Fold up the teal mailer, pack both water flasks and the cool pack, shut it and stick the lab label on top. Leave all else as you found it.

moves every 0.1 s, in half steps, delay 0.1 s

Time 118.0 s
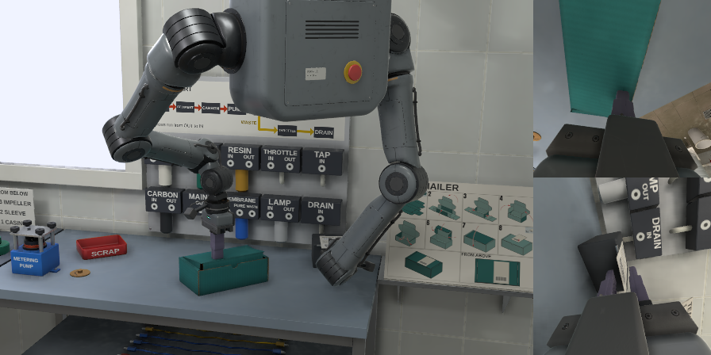C514 R555674729503508600501400508027e585603642 L472670694500600499550499413000e423578644

R476486418498490499500e510482440 L485474502505500496540
R445488411498478499500e521482452 L466478502507500488540
R416488435498466499500 L449490506512500481540
R401486447498460499500 L444496510513500480540
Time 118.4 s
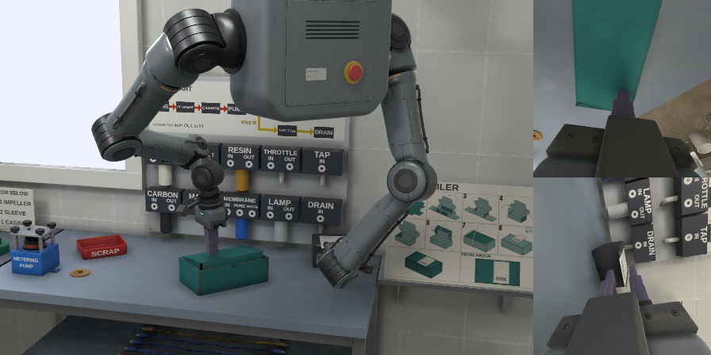C514 R544671713487510599498400510027e590599632 L465666695508600505550500413009e414576636

R400488444497460498500 L446500506511500479540
R403490444497460498500 L446502506511500479537
R400492444496460500500 L445502505513500480500
R400494449496466500500 L455510504511500483500
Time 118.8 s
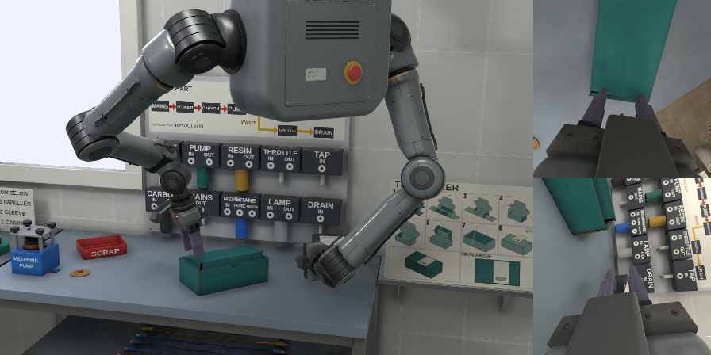C514 R522668700459513590494401511027e596598634 L453666696524596514550500413060e405573625

R401498451496470500500 L467520503507500488500
R399500458494476498500 L483528504504500493500
R400502460494480498500 L494532501
R397502461493482500500 L500528500
